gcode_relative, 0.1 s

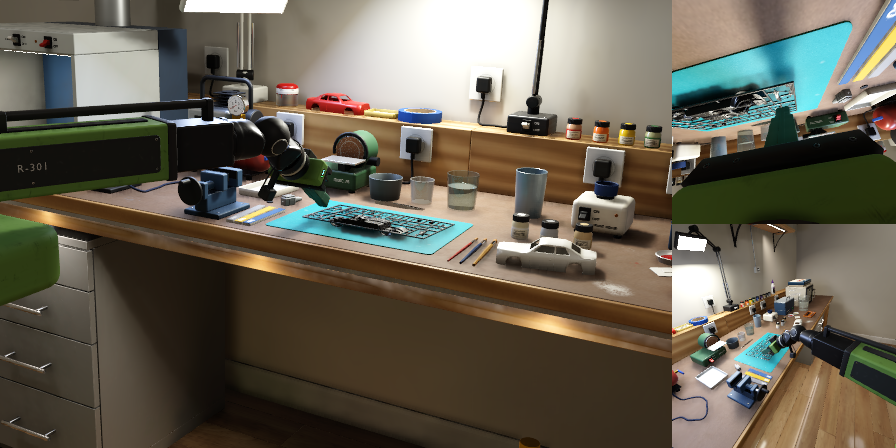R 286 769 49, 1 78 -62, -100 1 0, 0. Camera 1092 -702 470, -45 85 -27, 88 47 3

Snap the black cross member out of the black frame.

G91 G1 X0.7 Y0.3 Z-5.3 A-1.4 B0.2 C0.0 S0.0
